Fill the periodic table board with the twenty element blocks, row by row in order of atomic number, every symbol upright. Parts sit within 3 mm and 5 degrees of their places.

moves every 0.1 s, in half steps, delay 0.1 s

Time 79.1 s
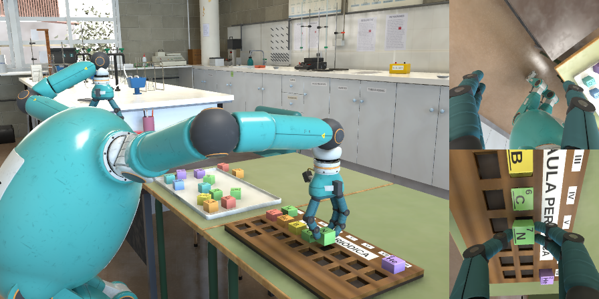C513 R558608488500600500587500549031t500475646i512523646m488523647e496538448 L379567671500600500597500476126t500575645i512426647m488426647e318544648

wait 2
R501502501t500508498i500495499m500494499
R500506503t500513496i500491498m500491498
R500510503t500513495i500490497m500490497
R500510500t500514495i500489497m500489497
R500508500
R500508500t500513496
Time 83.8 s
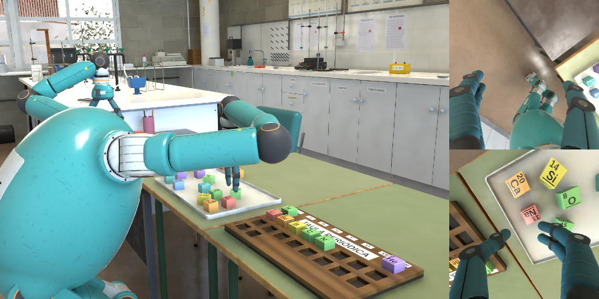C513 R503603568500600500480500598045t500469646i512530646m488530646e528554499 L380567671500600500597500476126t500575645i512426647m488426647e318544648

R448516574500462500500
R463512553500472500500
R478510531501484501500
R489506514
hold
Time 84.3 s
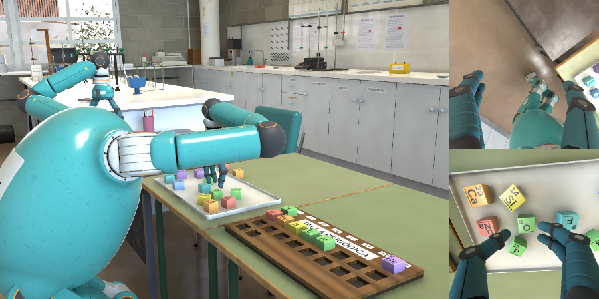C513 R490606586500600500452500588045t500469646i512530646m488530646e528558523 L379567671500600500597500476126t500575645i512426647m488426647e318544648

hold
hold
hold
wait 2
R500510500500498500500
R500520500
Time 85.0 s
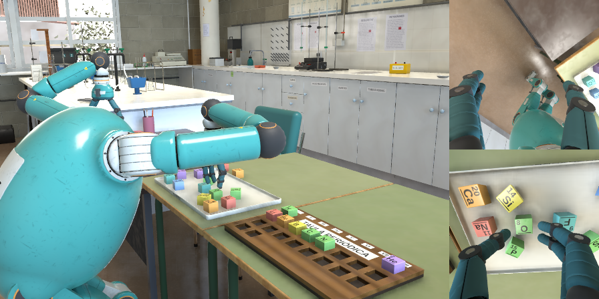C513 R490607587500600500452500587045t500469646i512530646m488530646e528558523 L379567671500600500597500476126t500575645i512426647m488426647e318544648

R500530500500498500500
R500532500t500503500i500497500m500497500
R499528501t500504499i500498500m500498500
R499520501t500503500i500497500m500497500
R500510500t500505500i500496500m500495500
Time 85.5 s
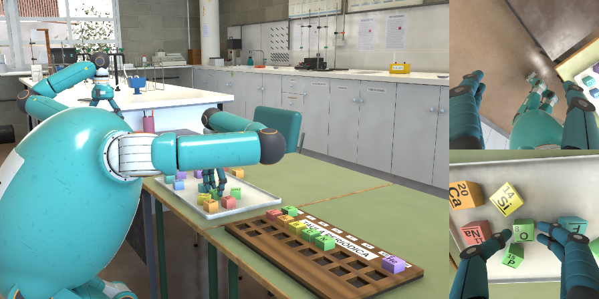C513 R489614587499600500450500587040t500472645i512529646m488529646e528562523 L379567671500600500597500476126t500575645i512426647m488426647e318544648

Ri500496500
Rt500505500i500496500m500495500
R500500500i500496500m500495500
Rt500501500i500496500m500500501
Rt500503499i500499500m500498500
Rt500505499i500498500m500497499
Rt500505498
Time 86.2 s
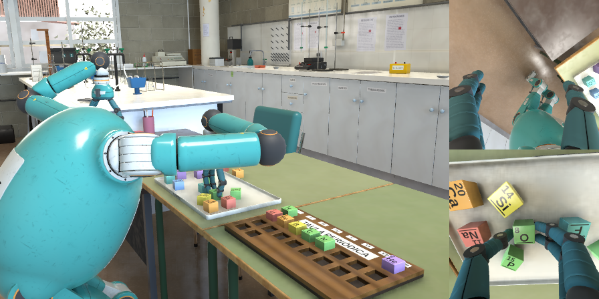C513 R489615587499600500450500587032t500476646i512524647m488524647e528563523 L379567671500600500597500476126t500575645i512426647m488426647e318544648

Rt500506498i500497499m500496498
Rt500505499m500496499
R500498500i500496499
R500496500
R500490500
